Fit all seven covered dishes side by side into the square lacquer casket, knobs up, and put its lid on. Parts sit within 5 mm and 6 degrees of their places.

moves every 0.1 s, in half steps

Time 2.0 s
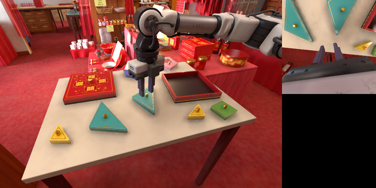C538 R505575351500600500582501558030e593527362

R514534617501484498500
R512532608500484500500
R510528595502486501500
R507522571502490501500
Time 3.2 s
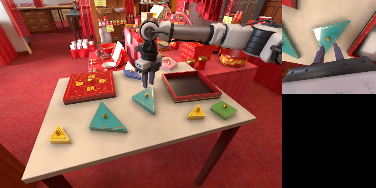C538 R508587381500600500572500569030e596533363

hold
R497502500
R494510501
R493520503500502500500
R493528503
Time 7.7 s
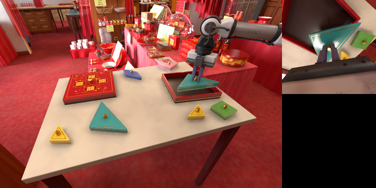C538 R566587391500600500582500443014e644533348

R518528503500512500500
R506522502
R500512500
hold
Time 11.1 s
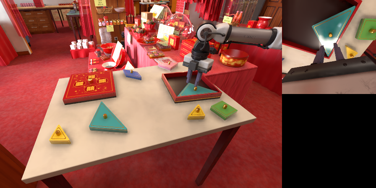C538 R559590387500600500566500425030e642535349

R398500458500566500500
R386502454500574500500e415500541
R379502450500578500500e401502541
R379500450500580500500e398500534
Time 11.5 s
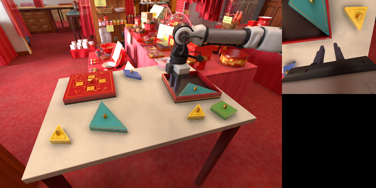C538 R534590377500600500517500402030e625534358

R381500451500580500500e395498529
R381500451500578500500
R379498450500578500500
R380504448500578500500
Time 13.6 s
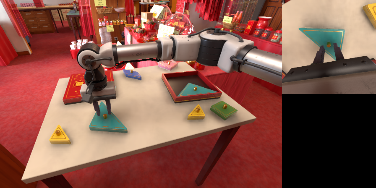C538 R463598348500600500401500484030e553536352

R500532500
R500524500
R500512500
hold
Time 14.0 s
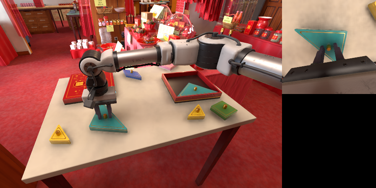C538 R463602348500600500401500484030e553538352

hold
R500500500500500500470
hold
hold
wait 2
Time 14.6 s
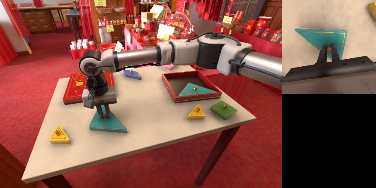C538 R463602348500600500401500484014e553538352

hold
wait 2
R500472500
R502444501
R511424508502490501500
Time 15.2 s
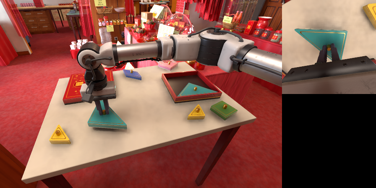C538 R463597348500600500401500484014e553535352

R525424517500478500500
R541442529500464500500
R556466542500450500500
R572486550500436500500
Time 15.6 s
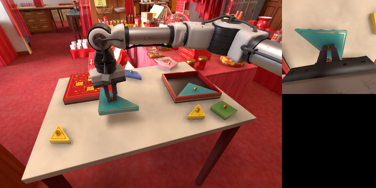C538 R472585354500600501409500460014e562529356

R584494558498426499500
R587498561498424499500
R587500561500424500500
R587500561500422500500
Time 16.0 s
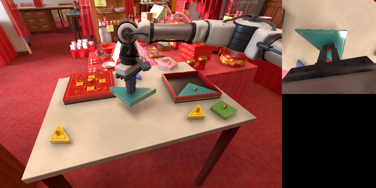C538 R492584368500600500450500413014e580529361

R587498561500422500500
R585498559500424500500
R585498559500424500500
R586498562500422500500e569512499
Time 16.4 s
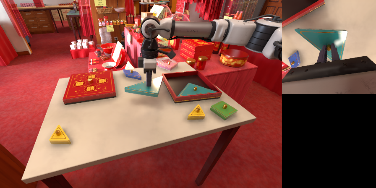C538 R511584381500600500505500400014e597530362

R586498562500422500500
R586500562501422498500
R585500559501422498500
R585498559500424500500
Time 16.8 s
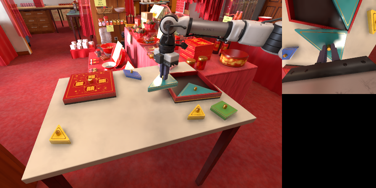C538 R527584393500600501553500415014e611532361

R585498559500426500500
R576502553500432500500
R562506543500442500500
R546516532501458498500
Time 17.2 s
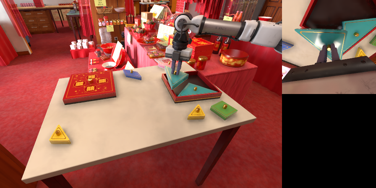C538 R545586405499600500589501455014e621532359

R530526521501474498500
R515528510500486500500
R504522505
R500512500
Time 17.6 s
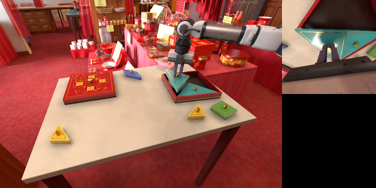C538 R548591407500600500593500463014e623535358

R498504499
hold
R500500500
hold
hold
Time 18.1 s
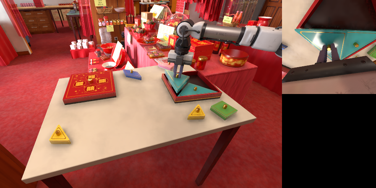C538 R548592407500600500593500463014e623535358

hold
R500504500
R500510500
R500516500
R498518499
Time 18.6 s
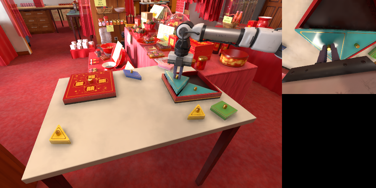C538 R548594407500600500593500463014e623537358

R500522497
R499524494
R499520494
R499514494
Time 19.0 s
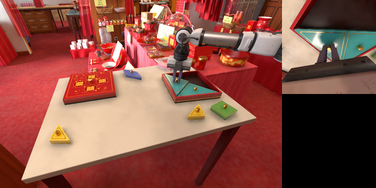C538 R547599406500600500593500463014e623539358

R500508497
R500506500
hold
hold
R500500500500500500516
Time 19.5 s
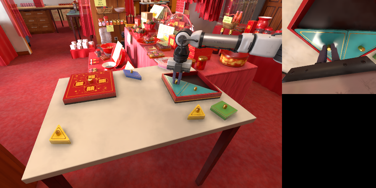C538 R547600406500600500593500463014e623540358

hold
hold
hold
hold
hold
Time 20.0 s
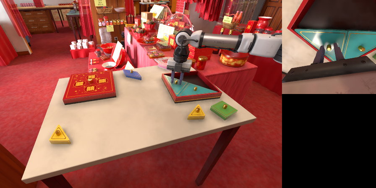C538 R547600406500600500593500463030e623540358

hold
hold
R500474500
R503448500
R510446490500502500500
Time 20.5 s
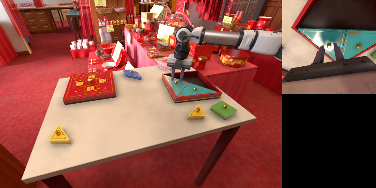C538 R548595406500600501593500463030e624537358

R522462476e526490491
R539480459498504499500
R554494440498506499500
R567498428500508500500
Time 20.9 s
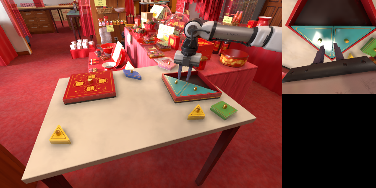C538 R555590398500600500592500460030e634535354

R576500419500508500500
R579502414499508502500
R579502411497510500500
R579500411498510499500
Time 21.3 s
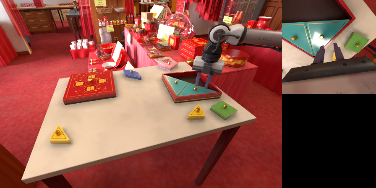C538 R572590380500600501589501454030e653536341

R578500416498508499500e578504423
R570500424497508500500e567508425
R557502435497506500500e555506431
R542514454498504499500e538510449
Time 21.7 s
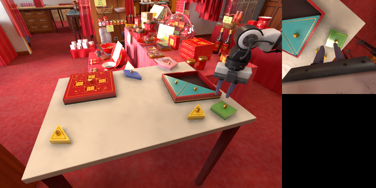C538 R587590363500600501586501449030e668537326

R528524471498504499500
R513528485
R505522496
R500514500
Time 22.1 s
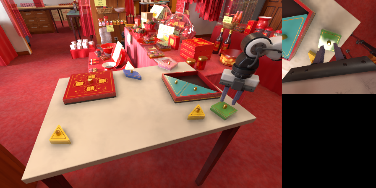C538 R590595359500600500585500448030e671539321

R499506502
hold
hold
hold
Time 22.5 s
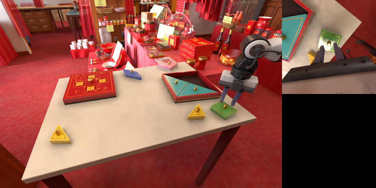C538 R590596360500600500585500448030e671540321

R500518500
R502534501
R502534501
R499522502
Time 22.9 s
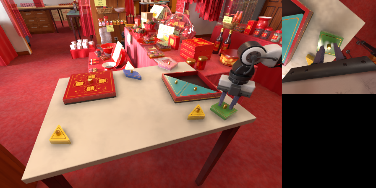C538 R591602360500600500585500448030e671542321

R498512499
R500504500
hold
R500500500500500500470
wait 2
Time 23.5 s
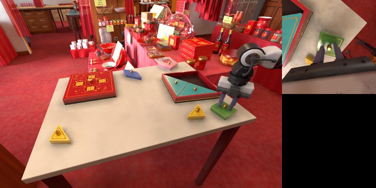C538 R590603360500600500585500448030e671543321

hold
hold
hold
hold
hold
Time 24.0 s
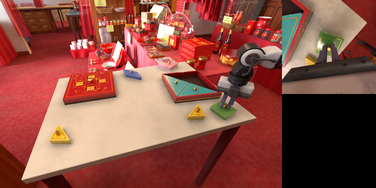C538 R590603360500600500585500448014e671543321

R500472500
R500444503
R497428515500496500500
R493426531500492500500
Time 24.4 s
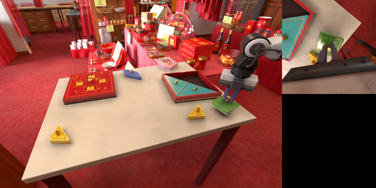C538 R590593361500600500586500449014e671538322

R489444558500486500500
R483466581500482500500
R478486602500476500500e451498561
R474496614502474501500
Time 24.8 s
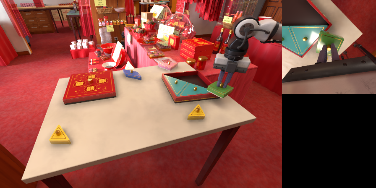C538 R587584377500600499592500460014e663533332

R474500618503472500500
R475500617503472500500
R476502605503476500500
R480508588503480500500
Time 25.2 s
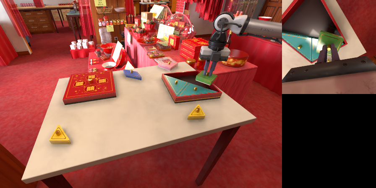C538 R581584401500600499598500479014e650533344

R487520564503484500500
R493528541502490501500
R498530520
R500524507
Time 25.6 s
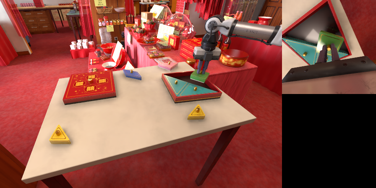C538 R579589411500600500599500487014e644535349

R499514502
R498506499
hold
hold
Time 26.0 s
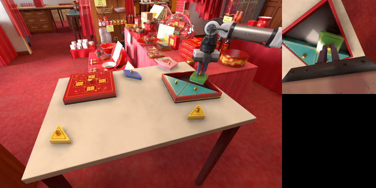C538 R579592411500600500599500487014e644536349

hold
R501506498500498500500
R501512498
R501518498
R498522499
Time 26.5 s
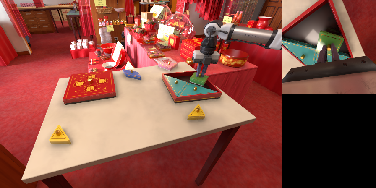C538 R579594411500600500599500488014e644538348

R498524499
R498524499
R500520497
R500514497
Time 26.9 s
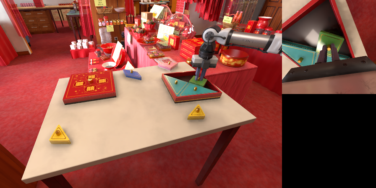C538 R579599411500600500599500488014e644540348

R501510498
R500506500
hold
R500502500
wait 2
R500502500500500500516
